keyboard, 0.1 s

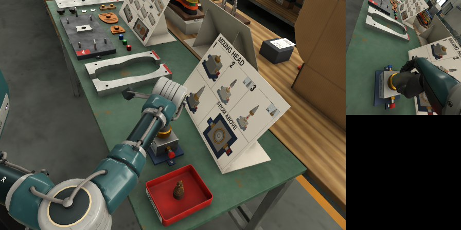R 14 594 579, 0 100 0, 9 0 100, 34, tips 16 22 124, 25 71 125, 7 72 125, -10 43 56, -22 42 51. Camera 723, 5 70 71, 100 -7 0

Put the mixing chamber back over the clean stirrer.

> e9 x15
